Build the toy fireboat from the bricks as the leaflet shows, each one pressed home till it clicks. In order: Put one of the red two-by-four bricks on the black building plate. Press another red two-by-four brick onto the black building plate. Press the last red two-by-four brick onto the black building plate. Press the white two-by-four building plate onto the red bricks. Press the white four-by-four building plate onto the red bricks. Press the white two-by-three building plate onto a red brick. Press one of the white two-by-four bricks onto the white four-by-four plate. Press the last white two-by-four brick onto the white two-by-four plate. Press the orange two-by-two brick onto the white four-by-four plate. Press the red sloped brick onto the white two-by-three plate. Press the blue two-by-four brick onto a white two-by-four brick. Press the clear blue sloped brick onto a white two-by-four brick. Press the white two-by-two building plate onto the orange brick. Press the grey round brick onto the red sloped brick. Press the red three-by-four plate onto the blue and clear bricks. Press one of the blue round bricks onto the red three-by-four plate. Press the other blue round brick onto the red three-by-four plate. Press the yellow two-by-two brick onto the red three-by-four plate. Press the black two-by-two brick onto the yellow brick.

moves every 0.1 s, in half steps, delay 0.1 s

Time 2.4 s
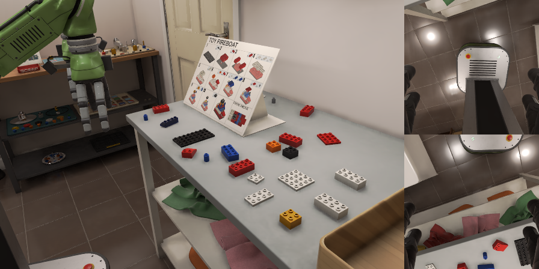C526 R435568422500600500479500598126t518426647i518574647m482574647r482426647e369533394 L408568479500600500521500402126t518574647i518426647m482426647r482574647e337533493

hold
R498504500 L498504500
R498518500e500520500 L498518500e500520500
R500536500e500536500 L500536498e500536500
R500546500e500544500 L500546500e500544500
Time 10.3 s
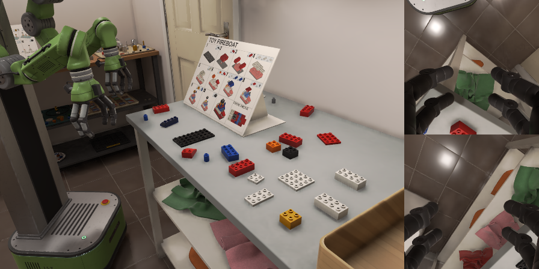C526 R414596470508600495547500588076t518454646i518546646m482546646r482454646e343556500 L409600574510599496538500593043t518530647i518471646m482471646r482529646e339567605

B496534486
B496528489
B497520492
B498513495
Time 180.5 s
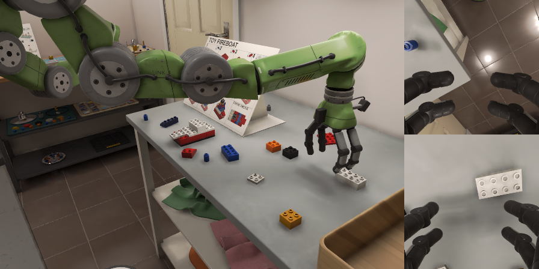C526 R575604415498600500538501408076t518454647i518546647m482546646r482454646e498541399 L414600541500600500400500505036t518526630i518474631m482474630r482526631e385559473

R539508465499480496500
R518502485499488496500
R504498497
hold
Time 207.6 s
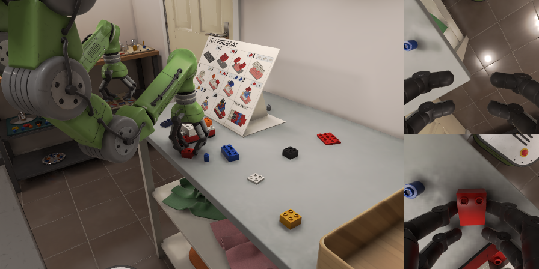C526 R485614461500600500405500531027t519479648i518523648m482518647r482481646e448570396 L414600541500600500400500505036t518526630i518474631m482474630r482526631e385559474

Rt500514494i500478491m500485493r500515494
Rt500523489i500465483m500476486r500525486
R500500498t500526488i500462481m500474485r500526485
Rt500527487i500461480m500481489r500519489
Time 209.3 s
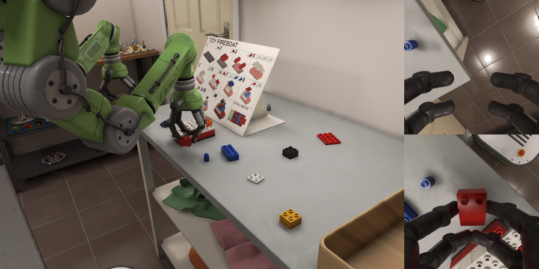C526 R485604461500600500405500531025t519481646i518522647m482505640r482494641e448566397 L414600541500600500400500505036t518526630i518474631m482474630r482526631e385559474

R496490501500474500500
R496486503500460500500
R494486503500450500500
R493482505500448500500
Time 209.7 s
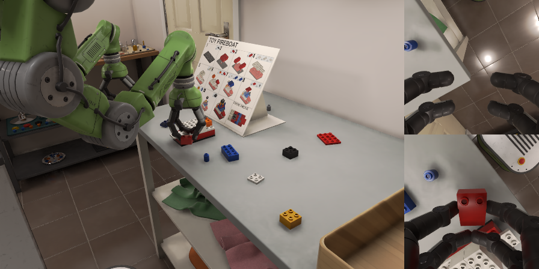C526 R484603461500600500401500512025t519481646i518522647m482505640r482494641e448563397 L414600541500600500400500505036t518526630i518474631m482474630r482526631e385560474

R493482505500448500500
R491484506500448500500
R489488508500448500500
R489490510500448502500
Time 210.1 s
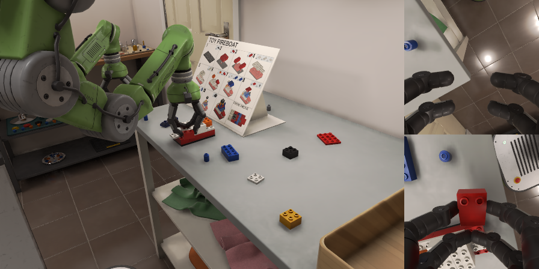C526 R483599463500600500404500472025t519481646i518522647m482505640r482494641e448559398 L414600541500600500400500505036t518526630i518474631m482474630r482526631e385560474

R489490510502448502500
R488494512502448500500
R486498512500448500500
R486498512500448500500
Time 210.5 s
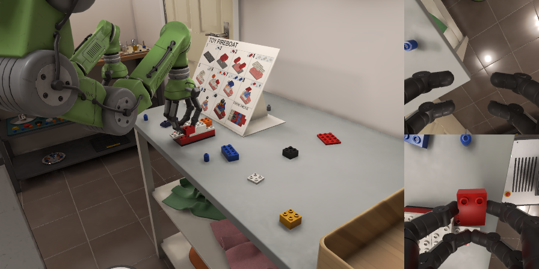C526 R480598466499600500423499436025t519481646i518522647m482505640r482494641e448556399 L414600541500600500400500505036t518526630i518474631m482474630r482526631e385560474

R488498512502448500500
R487498510502448500500
R485498510502450500500
R486500512500448500500
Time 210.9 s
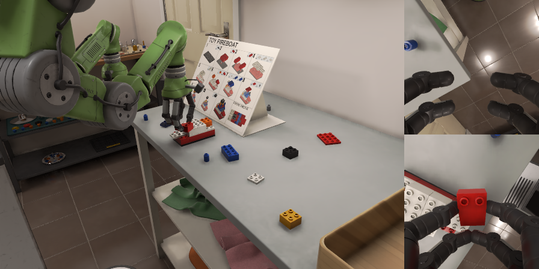C526 R478597469499600500454499411025t519481646i518522647m482505640r482494641e448554401 L414600541500600500400500505036t518526630i518474631m482474630r482526631e385560474

R486500512500448500500
R488498512502448500500
R488498512502448500500
R486498512500448500500
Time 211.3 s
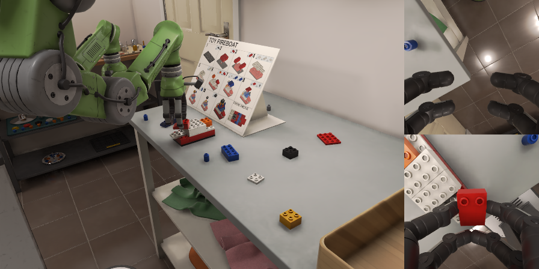C526 R475597472499600499493499400025t519481646i518522647m482505640r482494641e448552402 L414600541500600500400500505036t518526630i518474631m482474630r482526631e385560474

R487498510500450500500
R487502510502452500500
R489502510502456500500
R491502506500466500500
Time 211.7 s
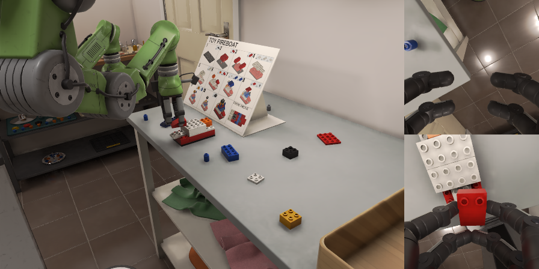C526 R472598475500600499532499405025t519481646i518522647m482505640r482494641e448550404 L414600541500600500400500505036t518526630i518474631m482474630r482526631e385560474

R494502503500476500500
hold
hold
R498500498500500500500
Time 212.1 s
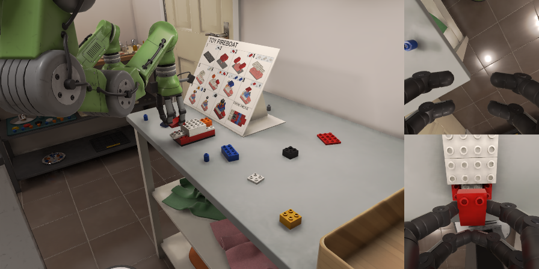C526 R471598476500600499549499413025t519481646i518522647m482505640r482494641e448550405 L414600541500600500400500505036t518526630i518474631m482474630r482526631e385560474

hold
hold
R499504496
R499510496
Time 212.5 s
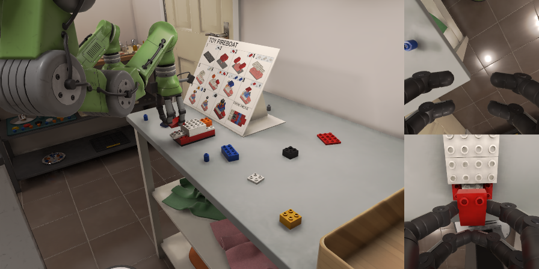C526 R471598477500600499549499413025t519481646i518522647m482505640r482494641e448550405 L414600541500600500400500505036t518526630i518474631m482474630r482526631e385560474

R500520498
R502528500
R502524500
R502514500
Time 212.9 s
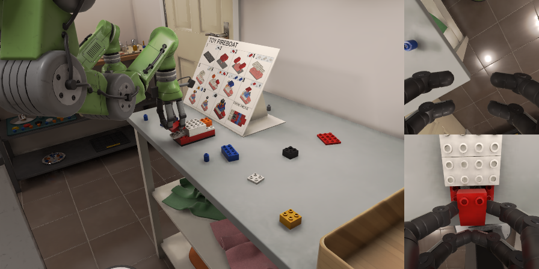C526 R471603476500600499549499413025t519481646i518522647m482505640r482494641e448552405 L414600541500600500400500505036t518526630i518474631m482474630r482526631e385560474

R502506498
R502502498
R500502498
R500504498
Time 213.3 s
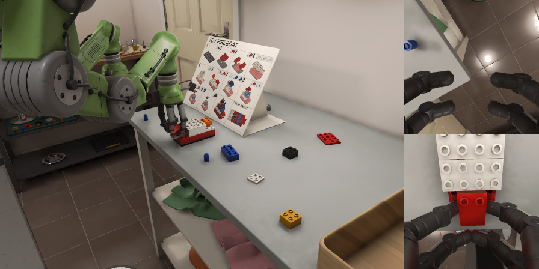C526 R471605477500600499549499413025t519481646i518522647m482505640r482494641e448553405 L414600541500600500400500505036t518526630i518474631m482474630r482526631e385560474

R500504498
R500504498
hold
hold
R499508496
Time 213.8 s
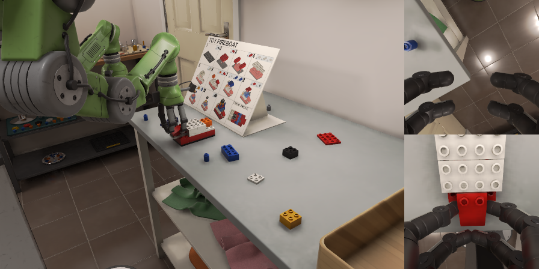C526 R471606477500600499549499413025t519481646i518522647m482505640r482494641e448553405 L414600541500600500400500505036t518526630i518474631m482474630r482526631e385560474

R499514494
R497520494
R497524492
R497526492
